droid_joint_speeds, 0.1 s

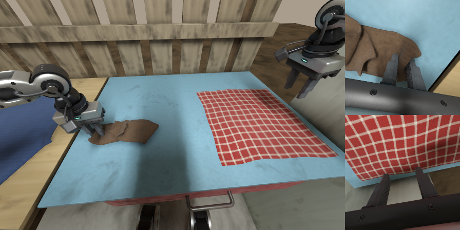R joints 107 58 -96 86 -95 104 -71, 483 -393 276, 3 -24 -97, 99 12 0, 46. L joints 93 73 -98 125 -91 84 -111, 352 282 157, 2 -3 -100, -30 95 -4, 17. Torso joints 289. Base. Head 3 46. Camera 120 4 505, 70 4 -72, 5 -100 0

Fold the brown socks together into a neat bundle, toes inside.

[0.00, -0.01, 0.00, 0.00, 0.00, 0.00, 0.00, 0.58, -0.03, -0.07, 0.01, -0.03, 0.02, -0.03, 0.05, 0.89, 0.000, 0.000, 0.000, 0.00, 0.00, 0.00]
